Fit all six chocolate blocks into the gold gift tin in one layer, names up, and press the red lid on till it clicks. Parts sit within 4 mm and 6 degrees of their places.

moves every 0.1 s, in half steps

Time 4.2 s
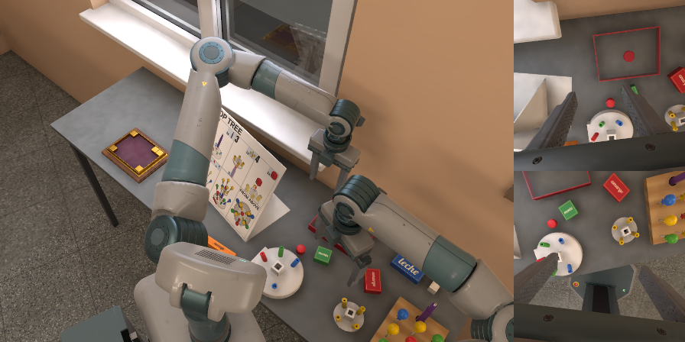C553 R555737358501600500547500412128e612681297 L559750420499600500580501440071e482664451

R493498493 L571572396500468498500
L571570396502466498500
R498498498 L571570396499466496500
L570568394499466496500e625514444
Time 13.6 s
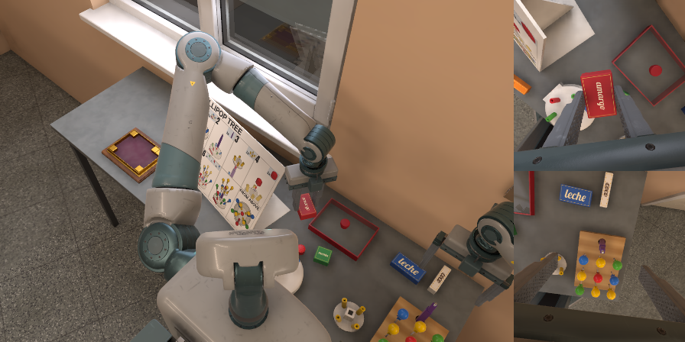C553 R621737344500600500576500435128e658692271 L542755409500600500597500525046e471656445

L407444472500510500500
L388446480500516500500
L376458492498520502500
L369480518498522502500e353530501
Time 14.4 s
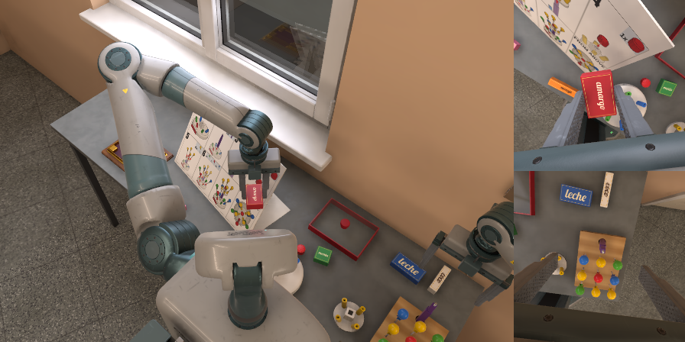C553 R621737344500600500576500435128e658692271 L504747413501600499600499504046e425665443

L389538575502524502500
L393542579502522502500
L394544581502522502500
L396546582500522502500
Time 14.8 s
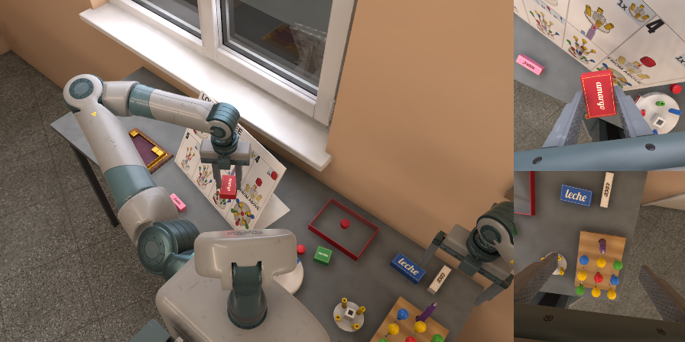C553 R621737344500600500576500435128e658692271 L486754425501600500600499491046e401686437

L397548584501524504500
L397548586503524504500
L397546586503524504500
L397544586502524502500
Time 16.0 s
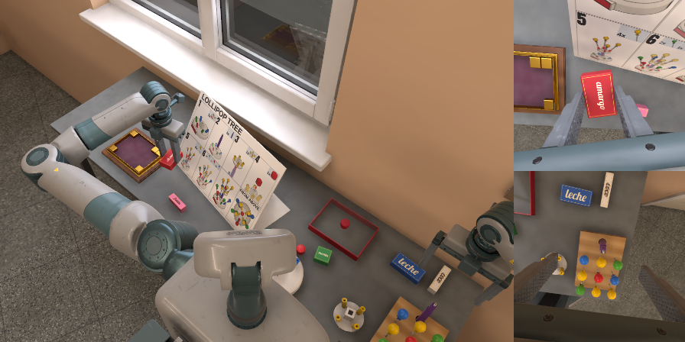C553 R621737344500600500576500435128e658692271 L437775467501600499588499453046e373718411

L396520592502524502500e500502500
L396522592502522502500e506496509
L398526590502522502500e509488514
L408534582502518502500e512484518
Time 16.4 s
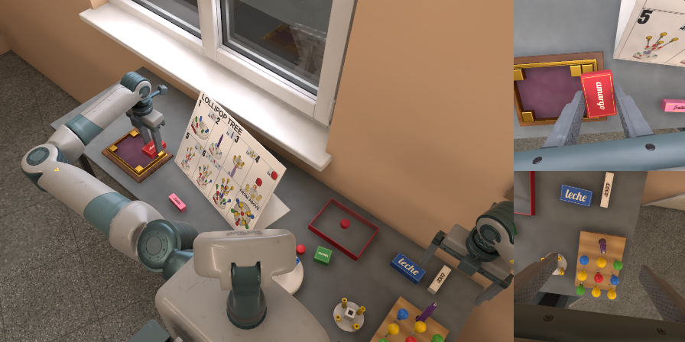C553 R621737344500600500576500435128e658692271 L418779484501600499580498440046e373718412

L422540569503514504500e514488520
L444542548e515488522
L463542530
L480530514
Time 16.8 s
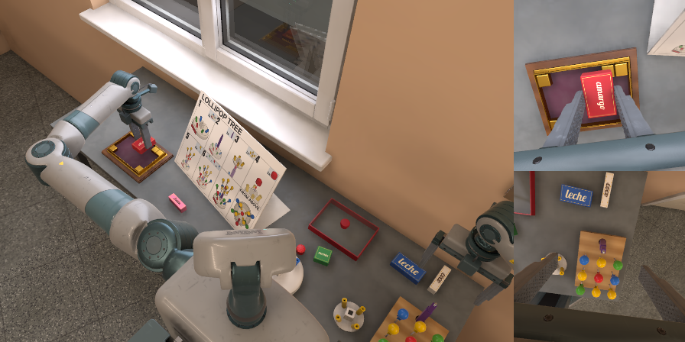C553 R621737344500600500576500435128e658692271 L407786493501600499576499435046e375716415

hold
hold
hold
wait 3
L501494496
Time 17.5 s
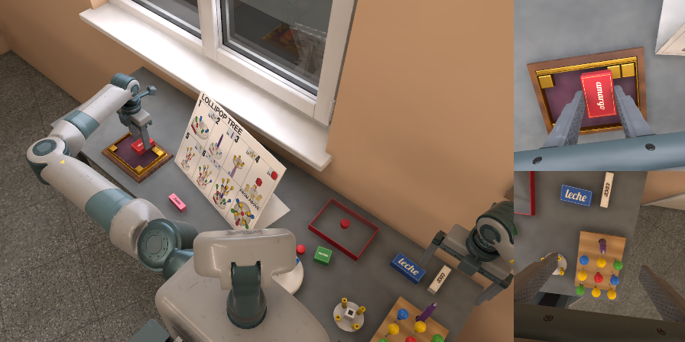C553 R621737344500600500576500435128e658692271 L406789495500600500576500435046e375715415

hold
hold
hold
L496498503
L493502507
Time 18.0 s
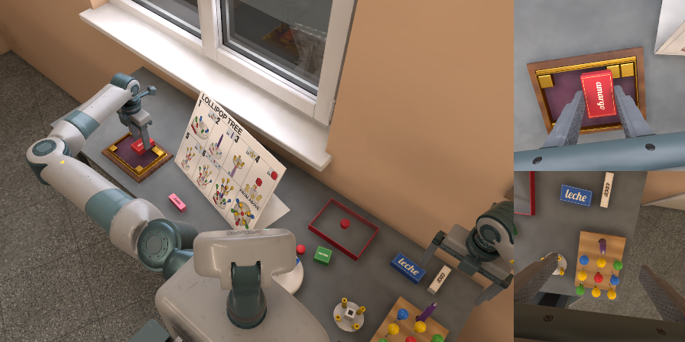C553 R621737344500600500576500435128e658692271 L406789495500600500576500435046e375715415

L493510507
L495518505
L498520500
L500520498
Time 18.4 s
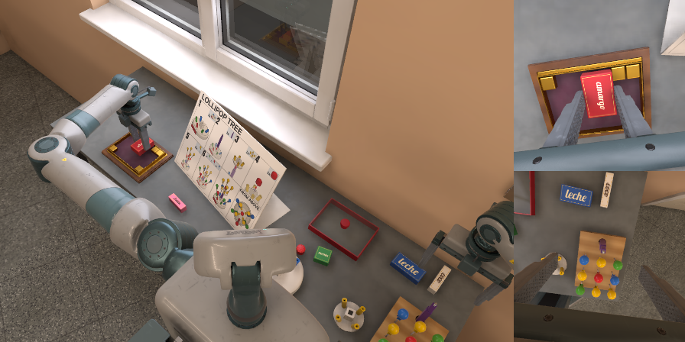C553 R621737344500600500576500435128e658692271 L405792496500600500576500435046e376715417

L502516498
L500514498
L500512498e503490505
L499508496e503490505
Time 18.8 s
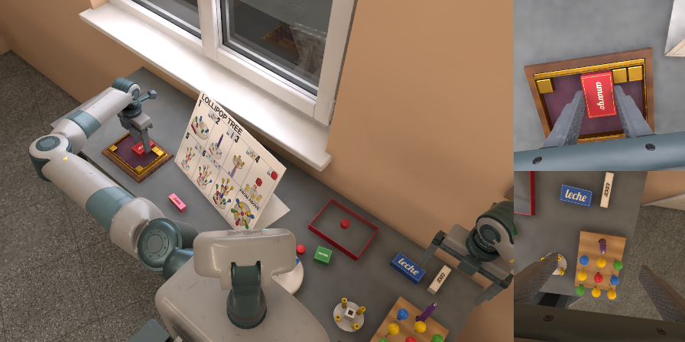C553 R621737344500600500576500435128e658692271 L405795496500600500576500435046e376714417

Le503492505
hold
hold
hold
L500498498500500498515
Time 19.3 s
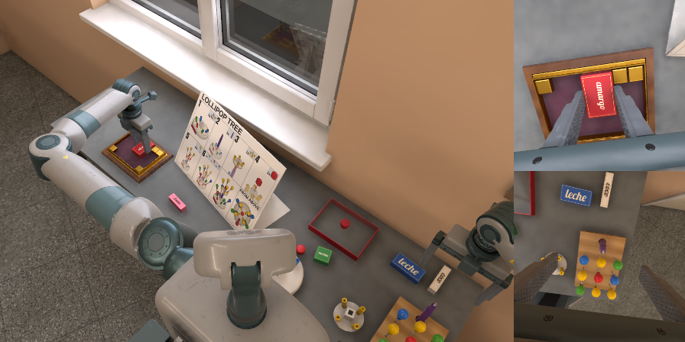C553 R621737344500600500576500435128e658692271 L405796496500600500576500435046e376713417

L500498498500500500509
hold
hold
L502488498
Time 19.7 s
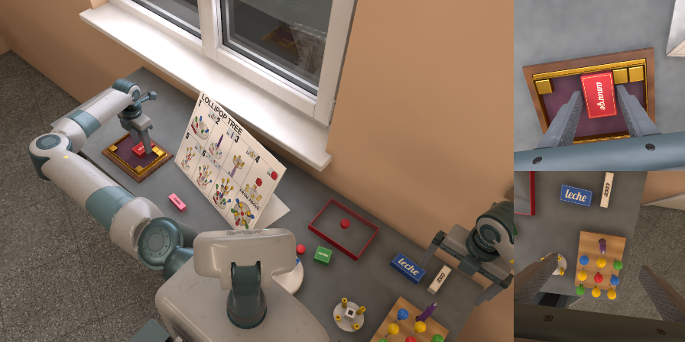C553 R621737344500600500576500435128e658692271 L405796496500600500576500435055e377713417

L501470496
L512454487
L529444474
L556442452
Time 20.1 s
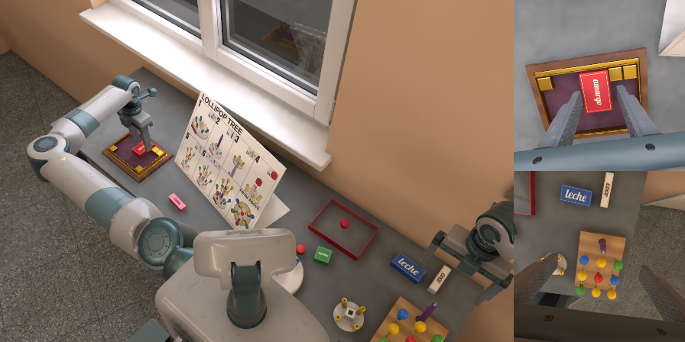C553 R621737344500600500576500435128e658692271 L407790495500600500576500435055e375714416

L578444433
L594448420500504500510
L603452412500510498500
L606456409498516498500e497502496
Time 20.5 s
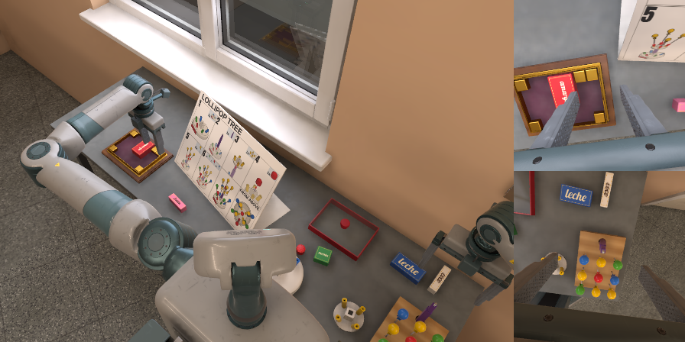C553 R621737344500600500576500435128e658692271 L421781483500600501575501434065e373715412

L608458407498522498500e508500511
L608460409498526498500
L610460408498528500500
L610462406498530498500
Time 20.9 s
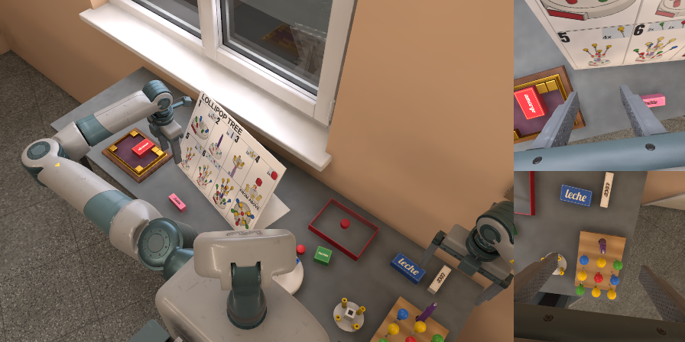C553 R621737344500600500576500435128e658692271 L439775469500600501565501424065e374714414

L610462406498530498500
L610464406498530498500
L610464406498530498500
L610464406498530498500
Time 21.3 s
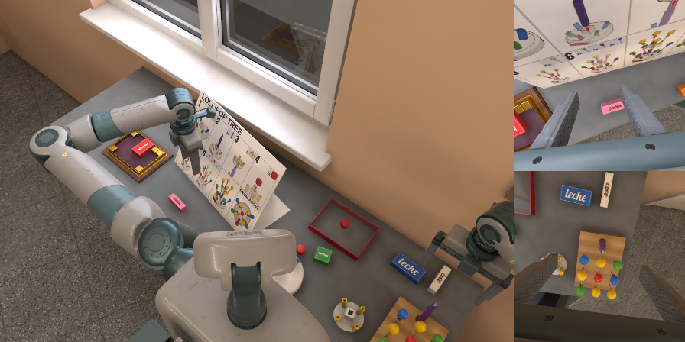C553 R621737344500600500576500435128e658692271 L458769454500600501551501414065e380709421

L607462405498530498500
L607462405498530500500e580442572
L607462405498530500500e595430575
L607460405498530498500e606424572
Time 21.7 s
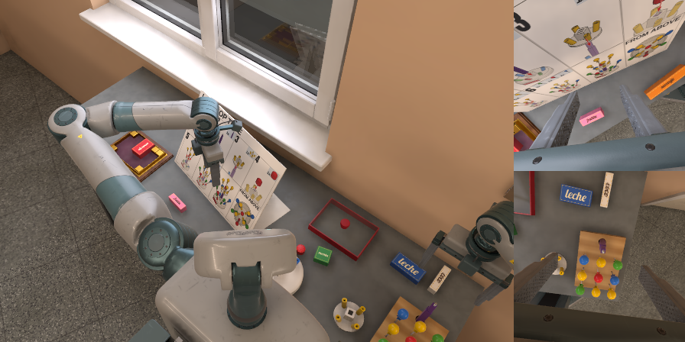C553 R621737344500600500576500435128e658692271 L474763441500600501538501407065e392700433

L605460403498530498500e611418567
L603458402498530498500
L600456398498530498500
L598456397498530500500
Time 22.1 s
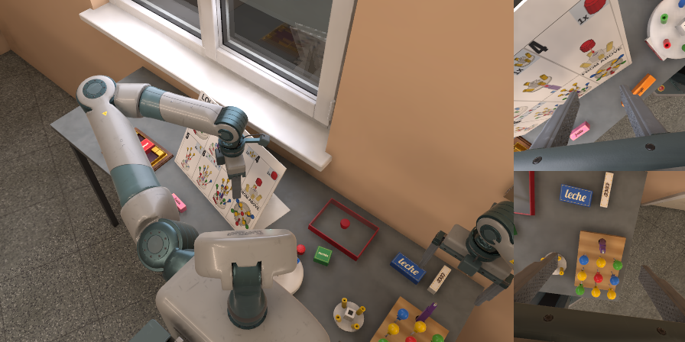C553 R621737344500600500576500435128e658692271 L494756424500600501519501402065e412686444

L595458395498530498500
L600470400498530498500e663422528
L609490413498530498500e672438522
L620510425496530501500e683454516
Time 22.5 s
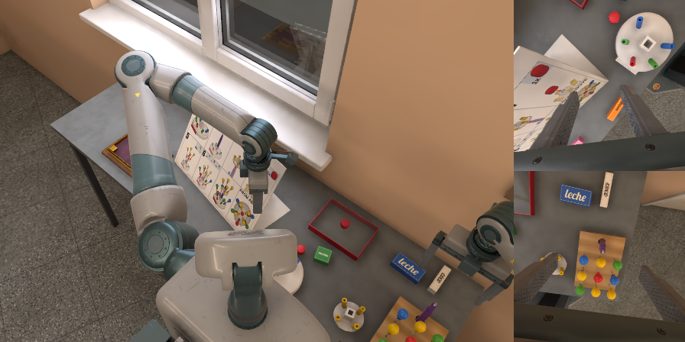C553 R621737344500600500576500435128e658692271 L511751408500600502502502400065e438672450

L626528438496530501500
L630540447498530498500
L631548453498530498500
L628556458500530498500
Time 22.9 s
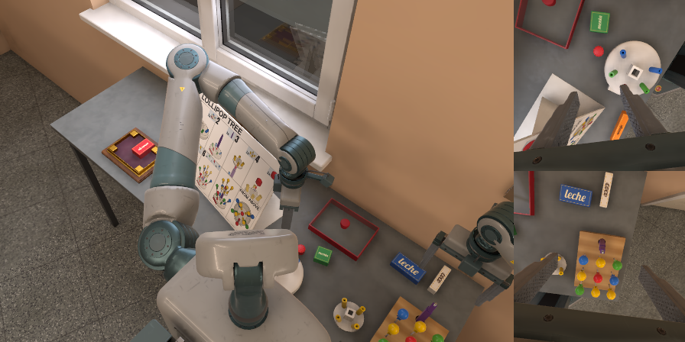C553 R621737344500600500576500435128e658692271 L532756399499600501485501401065e469670451

L623568461500528498500e648540486
L611582463499528496500e633552483
L600598468499530496500e617566485
L581606476500526498500e599576486
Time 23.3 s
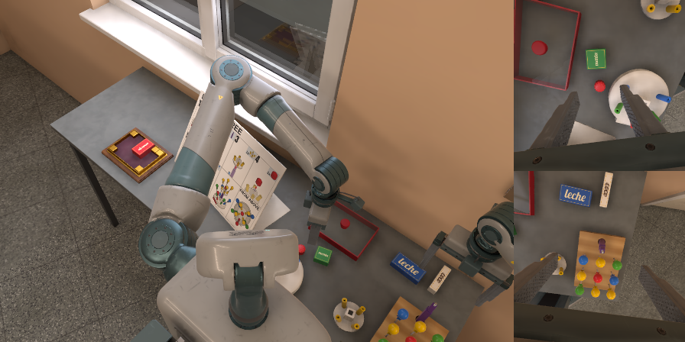C553 R621737344500600500576500435128e658692271 L551769393499600501468500405065e493678449

L558608482500516498500e577578489
L536598489
L519580494
L507556496
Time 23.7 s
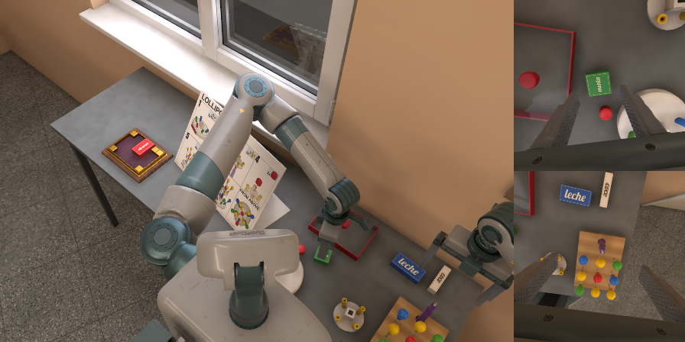C553 R621737344500600500576500435128e658692271 L560786391499600500462500408065e504689448

L502530500
hold
hold
L498500498
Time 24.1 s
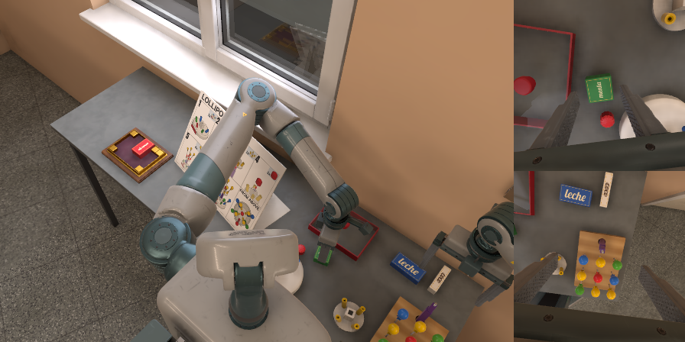C553 R621737344500600500576500435128e658692271 L560790391500600500462500408065e504692448

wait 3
L496500501
L494500501
hold
hold
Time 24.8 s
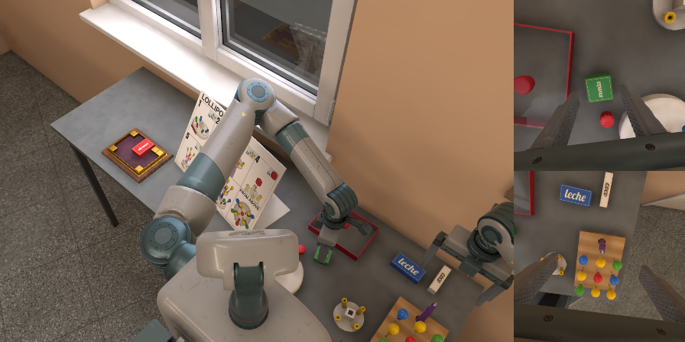C553 R621737344500600500576500435128e658692271 L560790391500600500462500408065e504693448

hold
hold
L498520500
L496538501
L496548501
